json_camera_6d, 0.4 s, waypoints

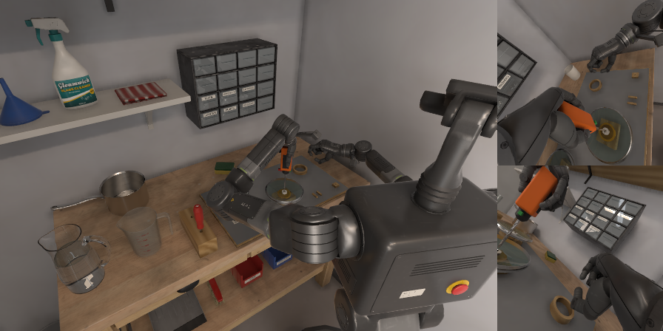R 292 -36 1278, -62 47 63, -69 -70 -16, 8, tips 18 30 106, 18 63 108, 6 43 74, -10 40 66, -21 39 60. L 161 -22 1092, 1 81 58, -22 57 -79, 36, tips 13 -21 124, 21 -72 126, 4 -72 125, -13 -72 121, -28 -87 110. Base. Camera 836, -1 -81 -58
{"right": {"position": [0.292, -0.036, 1.278], "rotation": [-0.372, 0.533, -0.760, -0.692, -0.704, -0.156], "gripper": 0.008, "thumb": [0.018, 0.030, 0.106], "index": [0.018, 0.063, 0.108], "middle": [0.006, 0.043, 0.074], "ring": [-0.010, 0.040, 0.066], "little": [-0.021, 0.039, 0.060]}, "left": {"position": [0.161, -0.022, 1.092], "rotation": [0.976, 0.115, -0.185, -0.217, 0.570, -0.792], "gripper": 0.036, "thumb": [0.013, -0.021, 0.124], "index": [0.021, -0.072, 0.126], "middle": [0.004, -0.072, 0.125], "ring": [-0.013, -0.072, 0.121], "little": [-0.028, -0.087, 0.110]}, "base": [0.000, 0.000, 0.000]}

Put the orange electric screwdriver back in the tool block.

{"right": {"position": [0.292, -0.036, 1.278], "rotation": [-0.372, 0.534, -0.759, -0.693, -0.704, -0.156], "gripper": 0.008, "thumb": [0.018, 0.030, 0.106], "index": [0.018, 0.063, 0.108], "middle": [0.006, 0.043, 0.074], "ring": [-0.010, 0.040, 0.066], "little": [-0.021, 0.039, 0.059]}, "left": {"position": [0.155, -0.036, 1.078], "rotation": [0.970, 0.134, -0.203, -0.243, 0.582, -0.776], "gripper": 0.021, "thumb": [0.018, -0.065, 0.106], "index": [0.020, -0.047, 0.118], "middle": [0.004, -0.059, 0.121], "ring": [-0.012, -0.064, 0.119], "little": [-0.028, -0.088, 0.110]}, "base": [0.000, 0.000, 0.000]}
